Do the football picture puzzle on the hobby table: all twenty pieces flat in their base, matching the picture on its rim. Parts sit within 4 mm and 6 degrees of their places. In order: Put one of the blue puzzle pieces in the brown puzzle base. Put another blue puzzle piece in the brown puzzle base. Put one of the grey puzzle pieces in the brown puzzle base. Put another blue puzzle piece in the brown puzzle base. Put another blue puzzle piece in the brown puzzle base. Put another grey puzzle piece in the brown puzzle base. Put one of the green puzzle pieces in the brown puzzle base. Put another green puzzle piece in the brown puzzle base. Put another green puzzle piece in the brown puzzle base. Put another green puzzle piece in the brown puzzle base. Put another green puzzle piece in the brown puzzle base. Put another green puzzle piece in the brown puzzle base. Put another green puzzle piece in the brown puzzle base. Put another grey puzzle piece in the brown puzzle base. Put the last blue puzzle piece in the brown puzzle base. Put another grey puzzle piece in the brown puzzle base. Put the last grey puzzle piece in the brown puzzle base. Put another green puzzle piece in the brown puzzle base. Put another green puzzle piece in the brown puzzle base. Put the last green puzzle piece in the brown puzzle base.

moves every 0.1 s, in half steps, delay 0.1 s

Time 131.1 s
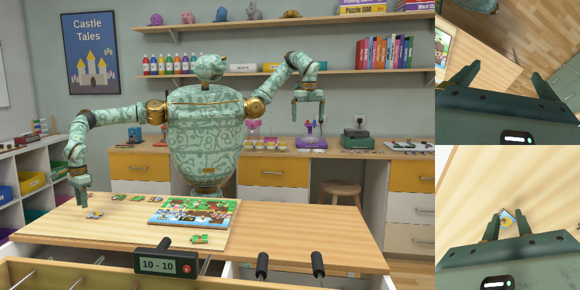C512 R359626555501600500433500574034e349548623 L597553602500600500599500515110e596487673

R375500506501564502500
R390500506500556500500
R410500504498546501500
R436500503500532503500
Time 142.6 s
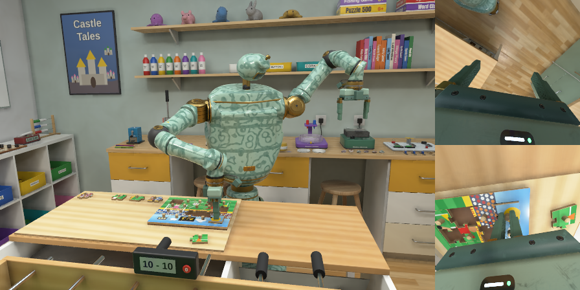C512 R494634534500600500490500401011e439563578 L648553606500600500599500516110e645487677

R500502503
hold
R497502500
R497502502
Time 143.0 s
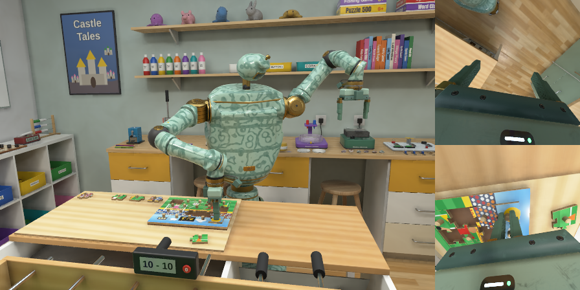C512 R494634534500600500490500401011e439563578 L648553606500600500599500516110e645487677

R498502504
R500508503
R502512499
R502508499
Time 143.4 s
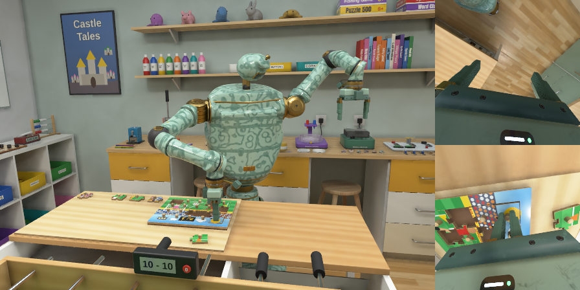C512 R494635535500600500490500401011e439563578 L648553606500600500599500516110e645487677

hold
R500500500
hold
R500500500500500500523
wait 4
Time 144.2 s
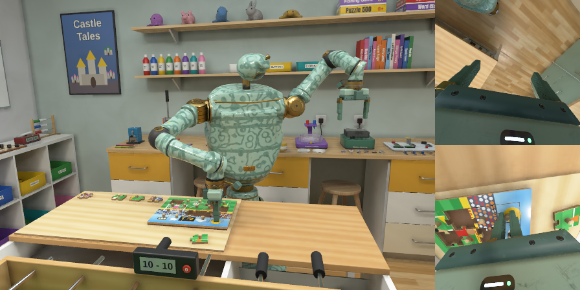C512 R494636534500600500490500401011e439564578 L648553606500600500599500516110e645487677

hold
hold
hold
R500498500
R500486500
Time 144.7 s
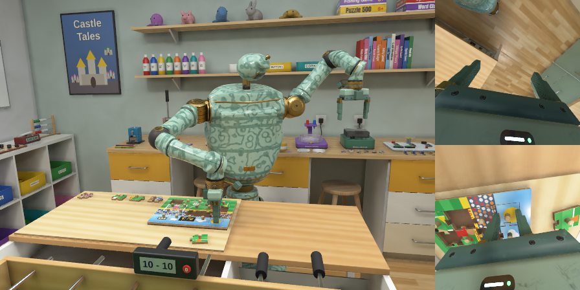C512 R494636534500600500490500401034e439564578 L648553606500600500599500516110e645487677

R497470502
R481464511500504500500
R460466520500506500500
R435476533500508500500
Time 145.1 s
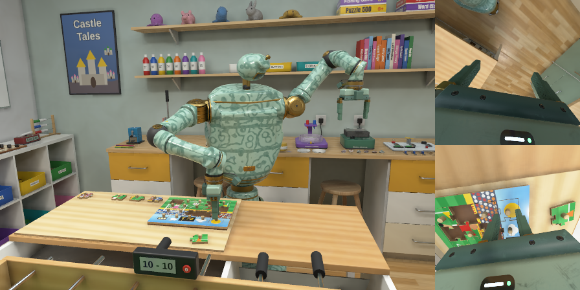C512 R493631535500600500488500401034e437561579 L648553606500600500599500516110e645487677

R414486545500510500500
R398494554500514500500
R390500559502514499500
R389502561503514500500
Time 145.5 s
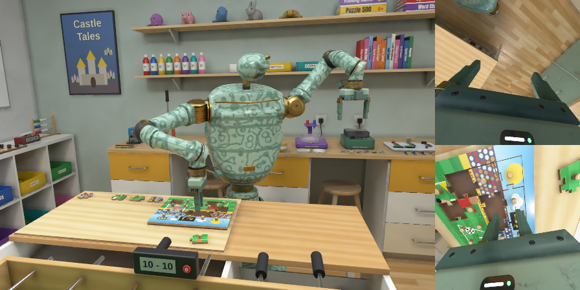C512 R475627544500600499480499402034e420558590 L648553606500600500599500516110e645487677

R387500559501516502500
R386500560501516502500
R387500562500514500500
R387500559500514500500
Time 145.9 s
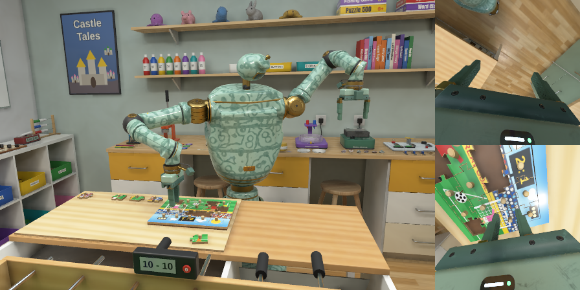C512 R450627558500600500469500405034e404553611 L648553606500600500599500516110e645487677

R387500559501514502500
R387500559501514502500
R387500559500516500500
R387500559502516499500e493472578
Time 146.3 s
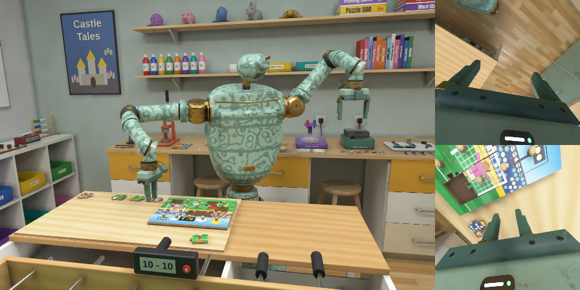C512 R425627571500600500459500409034e397545632 L648553606500600500599500516110e645487677

R387500559501514502500e498476570
R389498558501514502500e501478565
R387498559500514500500e503482554
R387500559500514500500e504488541
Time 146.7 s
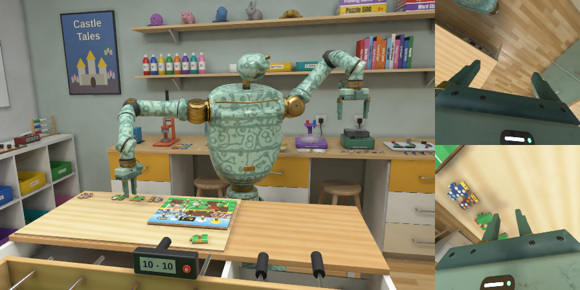C512 R400627585500600500449500414034e397538649 L648553606500600500599500516110e645487677

R387500559501516502500e504492534
R387500559501516502500e504498527
R387500559500514500500
R387500559500514500500
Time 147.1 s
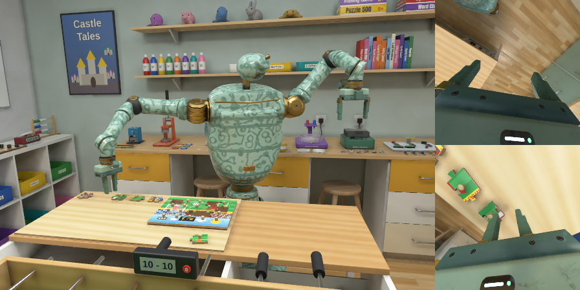C512 R375627598501600500439501421034e398537657 L648553606500600500599500516110e645487677

R391500557500514503500
R405502549500512503500
R421504540501510502500
R445510529501508502500
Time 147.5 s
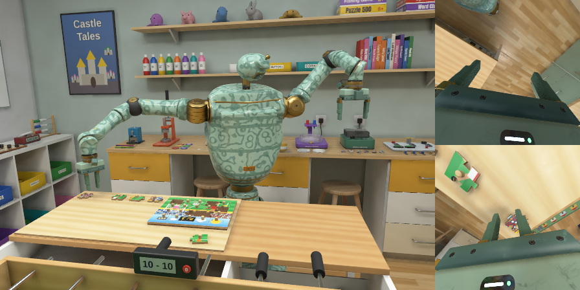C512 R351627611501600500431500428034e397539655 L648553606500600500599500516110e645487677

R467514516e497520482
R483512507500502500500e500516490
R493508505500502500500e499510496
hold
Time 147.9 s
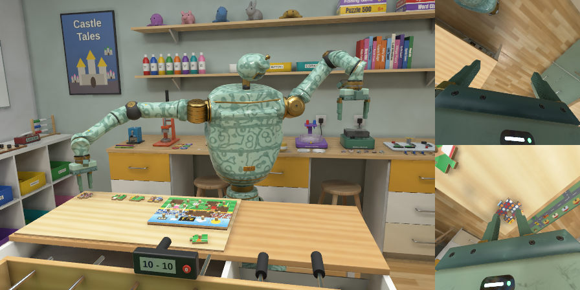C512 R343630616501600500428500430034e397543651 L648553606500600500599500516110e645487677

R500500500
hold
hold
R495514503
R490528507
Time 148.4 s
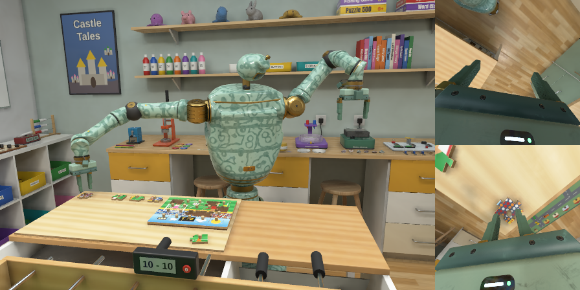C512 R342630616500600500428500431034e397543651 L648553606500600500599500516110e645487677

R492528503
R496520501
hold
R501502502
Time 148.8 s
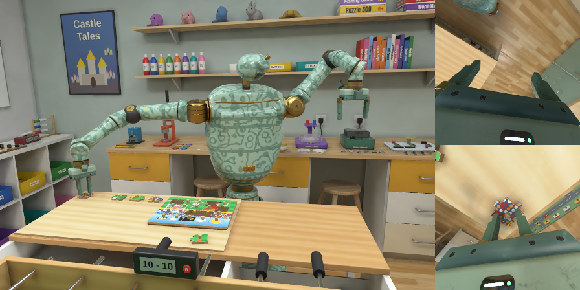C512 R341636617500600500428500431034e396547647 L648553606500600500599500516110e645487677

hold
hold
R500498500500500500466
hold
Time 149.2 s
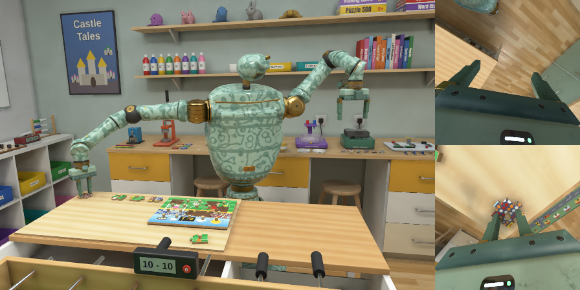C512 R341636617500600500428500431034e396547647 L648553606500600500599500516110e645487677

hold
hold
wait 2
R498486501
R502472499500502500500
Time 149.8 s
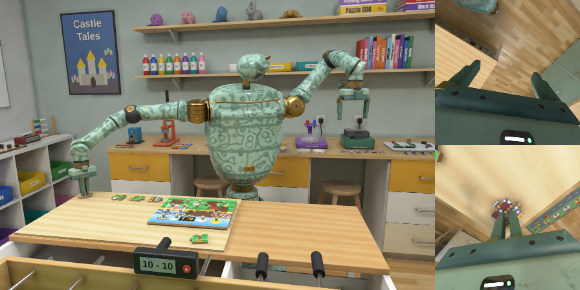C512 R341636617500600500428500431010e396547647 L648553606500600500599500516110e645487677

R520460493500506500500
R540456484500512500500
R565464471500520500500
R589480460502528499500e507472534
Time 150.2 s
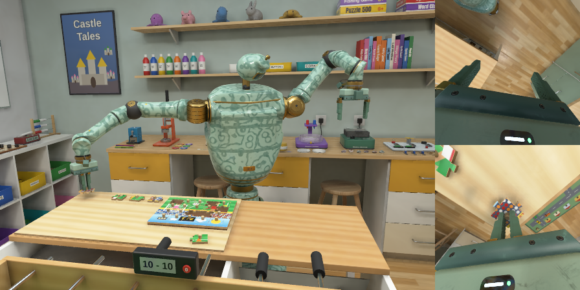C512 R345628615500600500425500434010e397541653 L648553606500600500599500516110e645487677

R603492452500534497500e506482525
R613498448499536498500e504484512
R615500449499538498500e502490503
R618500449500538497500e499500496
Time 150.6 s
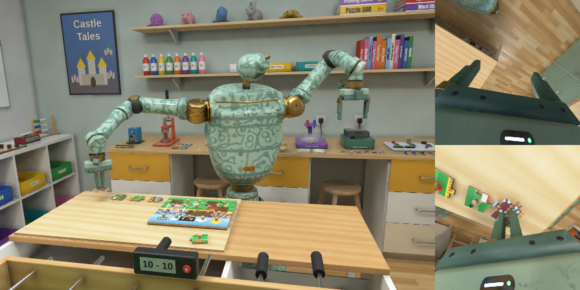C512 R367626604499600500411500454010e398535659 L648553606500600500599500516110e645487677

R617500448500538497500e496506483
R617500448502538499500e494510470
R617500448502538499500e493516459
R615500449499538498500e495520450
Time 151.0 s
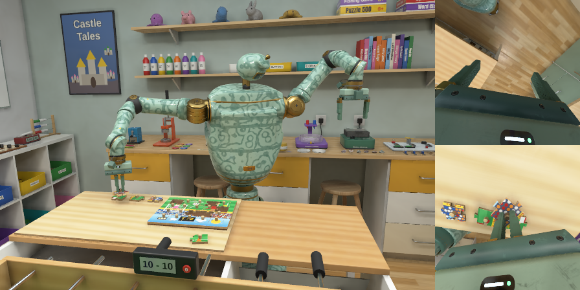C512 R393626592500600501402500482010e397536655 L648553606500600500599500516110e645487677

R615500449499538498500e496526442
R615500449499538498500
R615500449500538500500
R614498447502538499500
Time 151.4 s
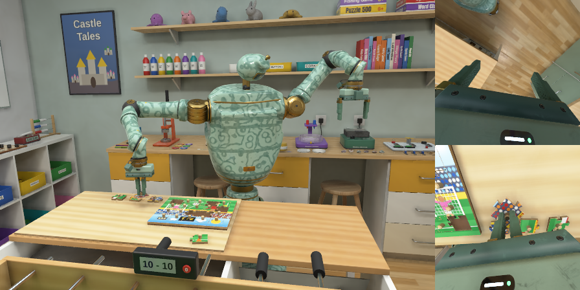C512 R419626580500600500401500510010e396541643 L648553606500600500599500516110e645487677

R615498449500538497500
R615498449499536498500
R615500449500536500500
R615500449500538500500e549530392
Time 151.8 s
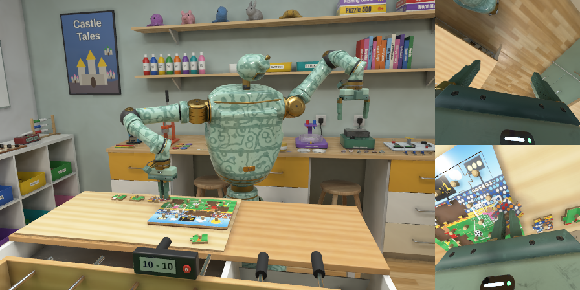C512 R444626568500600500407500538010e400549621 L648553606500600500599500516110e645487677

R614498447499538498500
R611498449499538498500
R598502456500532500500
R583504464500526500500
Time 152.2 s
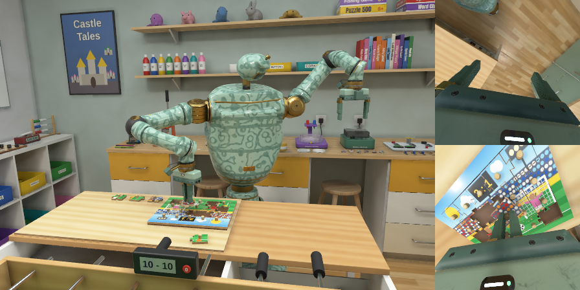C512 R470626557500600500422500563010e413556598 L648553606500600500599500516110e645487677

R556508476499518498500
R534512486499510498500
R517510493499506498500
R506506498
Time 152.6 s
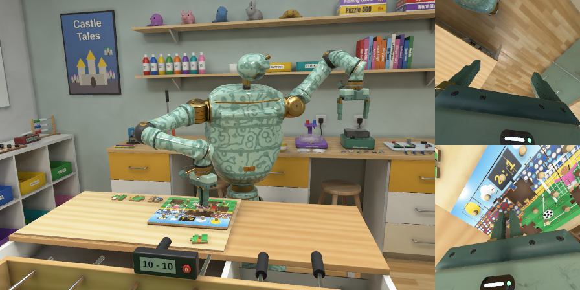C512 R483628550500600500432500573010e423560588 L648553606500600500599500516110e645487677

R500502500
hold
hold
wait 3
R501514502
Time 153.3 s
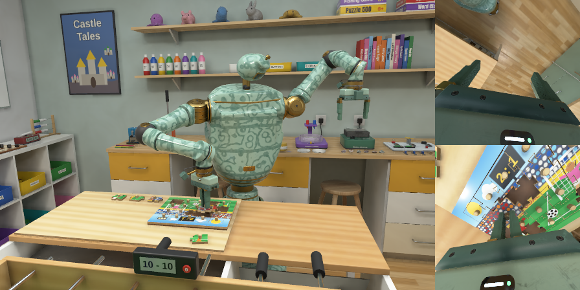C512 R484629550500600500433500574010e424561588 L648553606500600500599500516110e645487677

R501526502
R501522502
R500514503
R501506502
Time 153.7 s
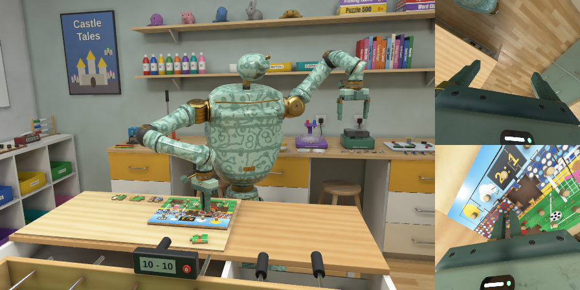C512 R484633550500600500433500574010e424563588 L648553606500600500599500516110e645487677

R502500499
hold
R497500500
R499500498
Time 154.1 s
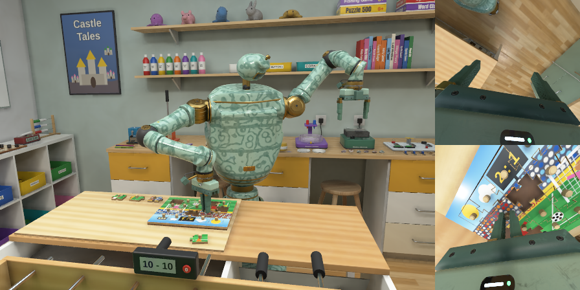C512 R484634550500600500433500574010e425563588 L648553606500600500599500516110e645487677

R502500499
R501506502
R500512503
R498508501
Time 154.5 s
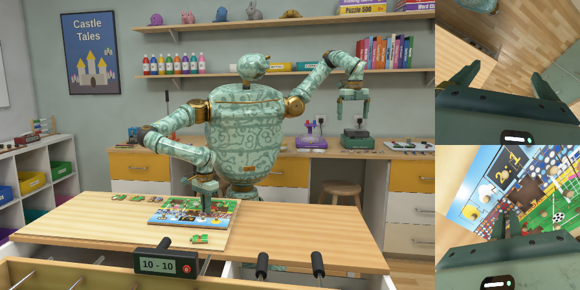C512 R484635550500600500433500574010e425564588 L648553606500600500599500516110e645487677

R498502501
hold
hold
R498502501500502500524
hold
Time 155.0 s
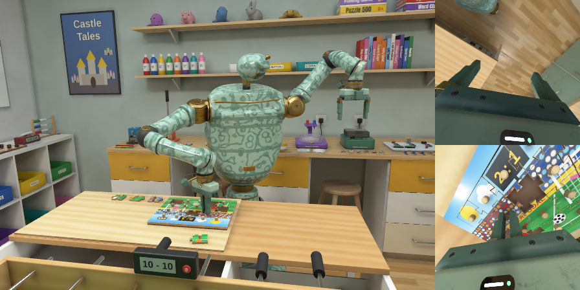C512 R484635550500600500433500574010e425564588 L648553606500600500599500516110e645487677

hold
hold
R500490500
R500476500
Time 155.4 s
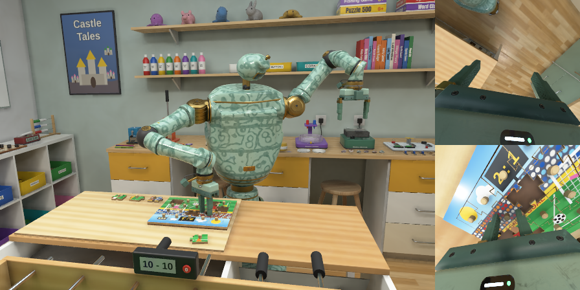C512 R484636550500600500434500575034e425564588 L648553606500600500599500516110e645487677

R493466507500502500500
R479466519500506500500
R462474533500512500500
R443484547501520502500
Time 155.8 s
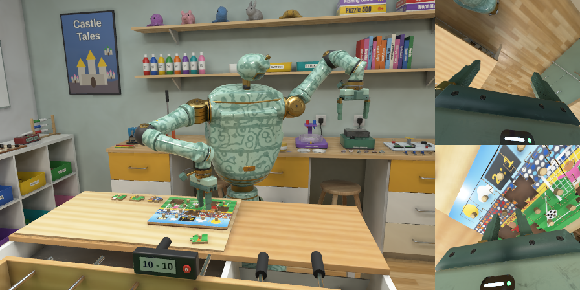C512 R482630552500600500435500576034e422561590 L648553606500600500599500516110e645487677

R429492559501524502500
R422496566502526499500
R417500570502528499500
R417500570500530500500
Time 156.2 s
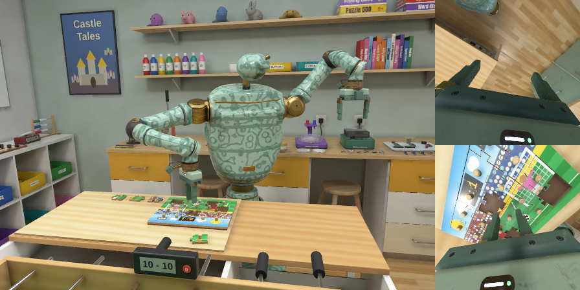C512 R467627564500600500450500586034e409557604 L648553606500600500599500516110e645487677

R418500572501530502500
R417500573501528502500
R415500571500528500500
R417500570500530500500e483448602
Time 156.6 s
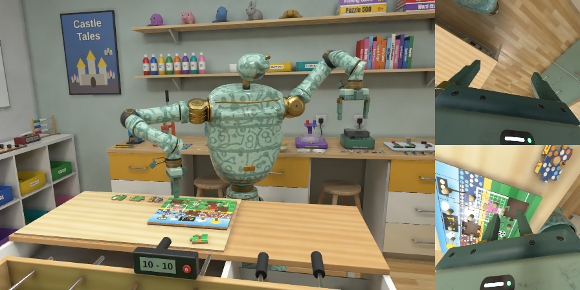C512 R449627580500600500470500596034e399548626 L648553606500600500599500516110e645487677

R424500565503528500500
R434502556502522499500
R449506543500516500500
R466512528501512502500
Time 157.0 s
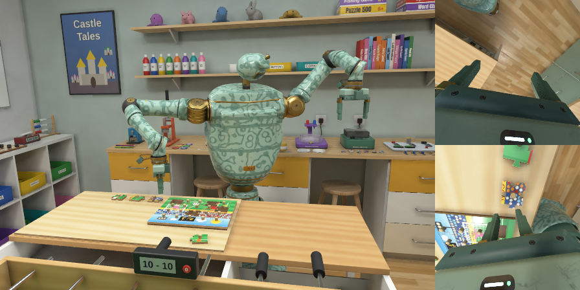C512 R431628596501600500492500600034e397536650 L648553606500600500599500516110e645487677

R481512515501506502500
R492510506
R497506502500502500500
hold
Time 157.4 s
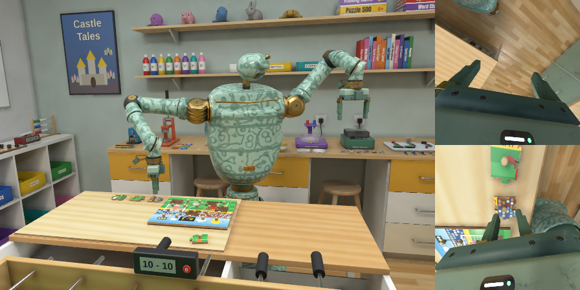C512 R427630599500600500496500600034e397535651 L648553606500600500599500516110e645487677

hold
hold
R495508496
R490518492
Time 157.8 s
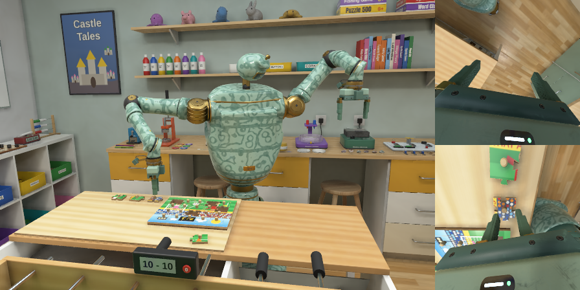C512 R427631599500600500497500600034e397535651 L648553606500600500599500516110e645487677

R493522493
R498520497
R500516500
R500510500
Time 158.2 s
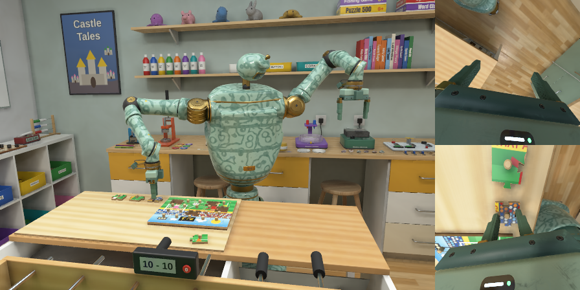C512 R426635598500600500497500600034e397537648 L648553606500600500599500516110e645487677

R498506501
hold
hold
hold
R501498502500500500466
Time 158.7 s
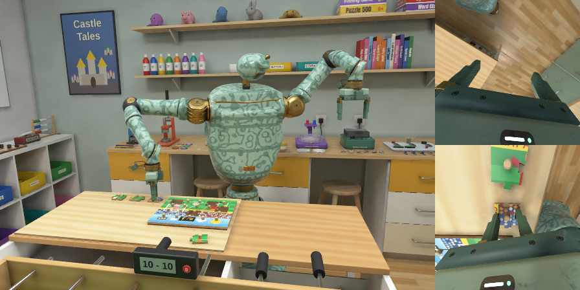C512 R426637598500600500497500600034e397537647 L648553606500600500599500516110e645487677

hold
hold
R500500500
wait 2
R500486500
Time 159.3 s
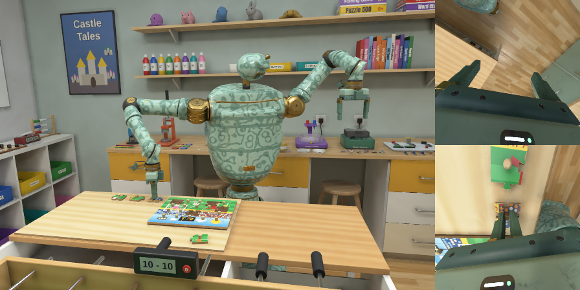C512 R426636598500600500497500600010e397537647 L648553606500600500599500516110e645487677

R502470499500498500500
R505460497500488500500
R510456490500476500500
R519466482500462500500
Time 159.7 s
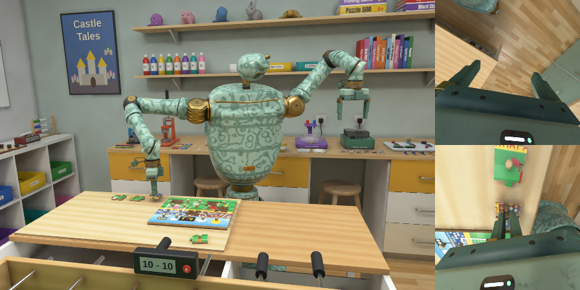C512 R426631597500600500493500600010e397535649 L648553606500600500599500516110e645487677

R526482475500450500500
R531494471500442500500
R533498467500436500500
R535500466500434500500
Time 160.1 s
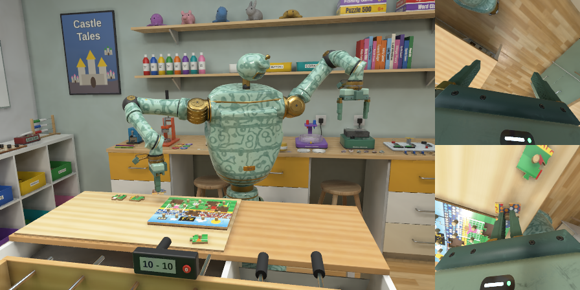C512 R432626592500600500458500591010e397536645 L648553606500600500599500516110e645487677

R536500468497434500500
R534500469497432500500
R533498467500432500500
R533498467500434500500
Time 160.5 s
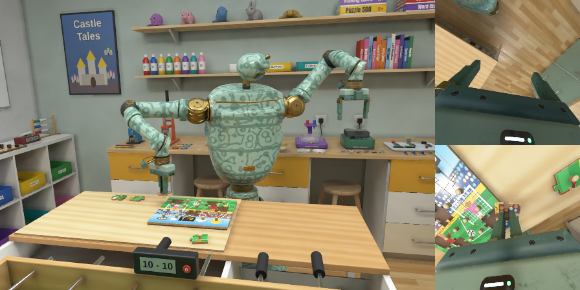C512 R439626585500600500418500558010e397541635 L648553606500600500599500516110e645487677

R534500469500434500500
R534500469500434500500
R535498466497434500500
R533498467497434500500
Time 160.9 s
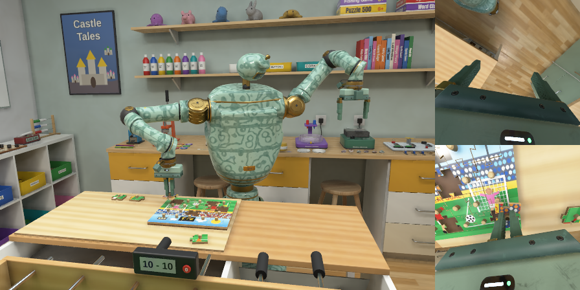C512 R447626577500600501400500510010e399548626 L648553606500600500599500516110e645487677

R534498469500432500500
R534500469500432500500e518518456
R533500467498434501500
R533498467497434500500
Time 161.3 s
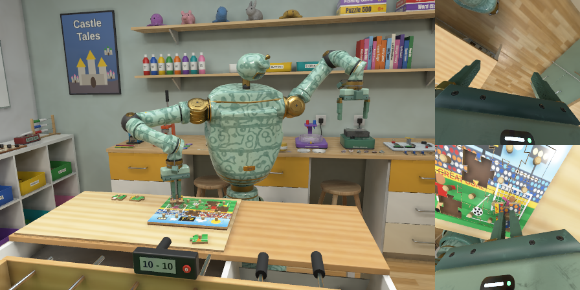C512 R455626570500600501409500459010e402553616 L648553606500600500599500516110e645487677

R534498469500432500500
R534498469500432500500
R536500468500434500500
R535500466499434498500
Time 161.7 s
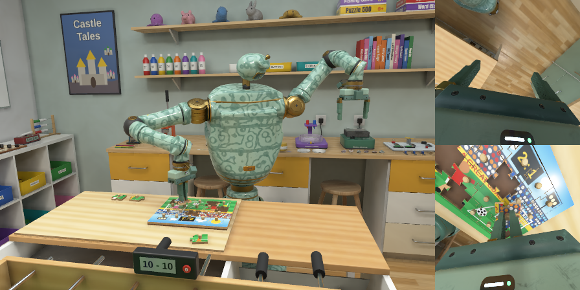C512 R462626562500600500441500419010e407556607 L648553606500600500599500516110e645487677

R532498468499434498500
R529500475498442501500
R524502478498452501500
R516508484500468500500
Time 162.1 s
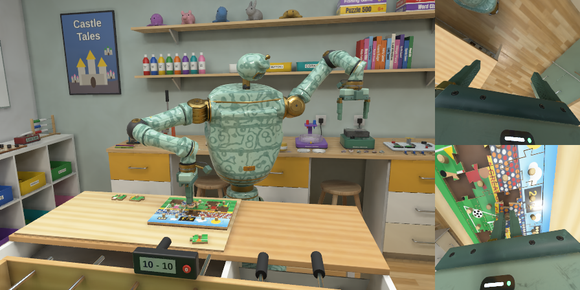C512 R469626555500600500486500401010e413558599 L648553606500600500599500516110e645487677

R510510490499480498500
R505510497499490498500
R503506500500496500500
R502502499
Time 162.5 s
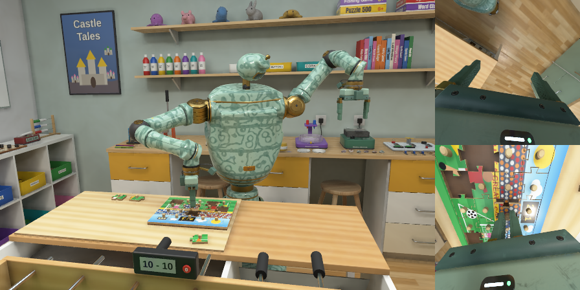C512 R472629553500600500504500400010e416559596 L648553606500600500599500516110e645487677

R500500500
R498500501500500500500
hold
hold
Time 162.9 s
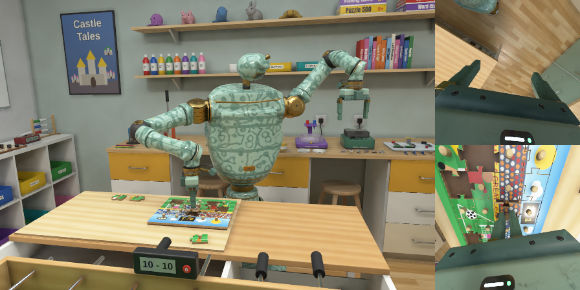C512 R472629553500600500505500400010e416559596 L648553606500600500599500516110e645487677

hold
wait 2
R501512502
R501524502
R502522499
